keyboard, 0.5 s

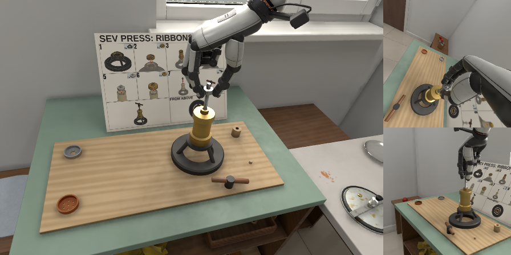R 71 315 509, 0 100 -1, -100 0 3, 17, tips 22 45 177, 34 83 178, 9 83 178, -14 57 90, -30 56 80. Camera 559, 7 65 75, 99 -10 0

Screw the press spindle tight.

> f1 e37 x15 thumb 1 6 -2 index 0 -2 -1 middle 0 -3 -1 ring 0 1 -6 little -1 1 -4
